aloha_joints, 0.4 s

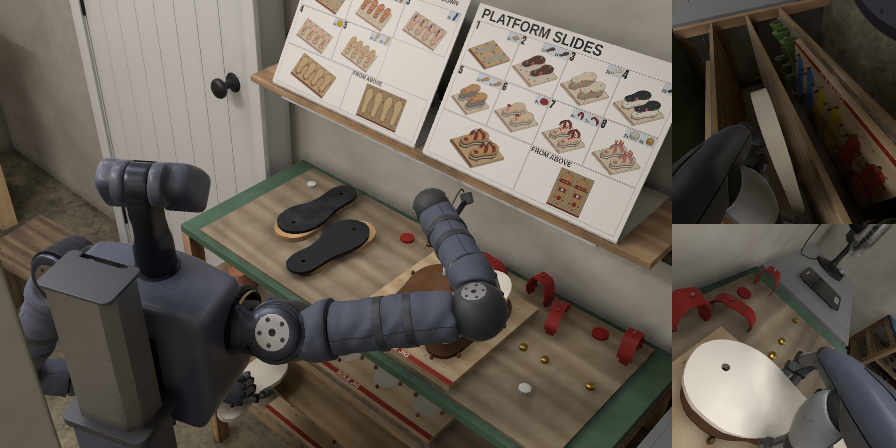R joints 140 72 -136 113 79 -115 136, 406 -478 885, 0 1 -100, -28 -96 -1, 68, tips 15 6 125, 23 92 125, 6 88 125, -10 43 56, -22 42 51. L joints -13 30 -48 103 -142 3 78, 343 22 503, 87 -19 -46, 21 98 0, 47, tips 15 -4 125, 16 -86 126, 7 -45 62, -10 -43 56, -22 -42 51. Torso joints 511. Base. Camera -837 -717 1991, 74 32 -59, 39 -92 -1
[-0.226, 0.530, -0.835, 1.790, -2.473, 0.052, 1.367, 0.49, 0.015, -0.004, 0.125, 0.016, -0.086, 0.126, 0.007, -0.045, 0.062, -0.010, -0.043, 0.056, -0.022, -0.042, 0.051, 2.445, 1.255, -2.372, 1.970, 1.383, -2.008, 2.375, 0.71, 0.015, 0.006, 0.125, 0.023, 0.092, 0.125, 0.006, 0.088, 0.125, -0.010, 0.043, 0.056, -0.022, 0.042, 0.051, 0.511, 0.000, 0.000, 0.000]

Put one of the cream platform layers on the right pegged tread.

[-0.229, 0.529, -0.830, 1.794, -2.475, 0.057, 1.367, 0.34, 0.016, -0.014, 0.125, 0.016, -0.075, 0.125, 0.007, -0.045, 0.062, -0.010, -0.042, 0.056, -0.021, -0.042, 0.051, 2.456, 1.253, -2.394, 1.959, 1.390, -2.010, 2.389, 0.56, 0.016, 0.016, 0.125, 0.023, 0.085, 0.126, 0.006, 0.085, 0.125, -0.010, 0.043, 0.056, -0.021, 0.041, 0.051, 0.510, 0.000, 0.000, 0.000]
